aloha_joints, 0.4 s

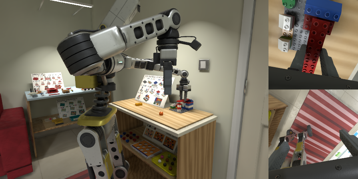R joints 102 75 -78 116 -76 110 -136, 349 -330 350, 0 0 -100, 0 -100 0, 110. L joints 82 53 -99 54 95 -74 45, 522 465 116, 0 0 -100, 70 -71 0, 31. Torso joints 478. Base. Camera 322 -863 442, -15 97 -18, 99 15 -2
[1.427, 0.919, -1.732, 0.934, 1.664, -1.294, 0.784, 0.28, 1.788, 1.310, -1.361, 2.033, -1.322, 1.917, -2.368, 1.00, 0.478, 0.000, 0.000, 0.000]

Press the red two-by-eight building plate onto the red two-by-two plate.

[1.403, 0.898, -1.728, 0.895, 1.669, -1.286, 0.766, 0.00, 1.788, 1.309, -1.361, 2.033, -1.322, 1.917, -2.368, 1.00, 0.478, 0.000, 0.000, 0.000]
